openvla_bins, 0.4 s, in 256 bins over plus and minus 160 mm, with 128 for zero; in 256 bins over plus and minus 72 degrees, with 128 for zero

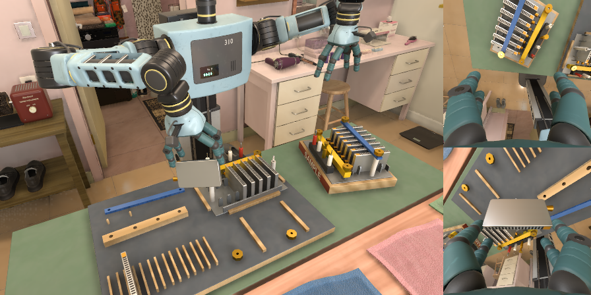R -55 20 693, 24 74 62, -96 7 28, 103, tips 18 -59 131, 19 61 130, -19 50 132, -19 -51 132. L 351 -235 896, 3 83 56, -85 32 -43, 112, tips 19 66 131, 19 -66 131, -19 -66 131, -19 66 131. Base. Camera 607, -3 -83 -56

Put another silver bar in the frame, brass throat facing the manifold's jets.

171 108 160 164 181 152 202 128 132 129 128 123 129 128 123 128 128 134 129 128 128 128 128 128 128 255 128 128 128 128 128 128 128 128 128 128 128 128 128 128 128
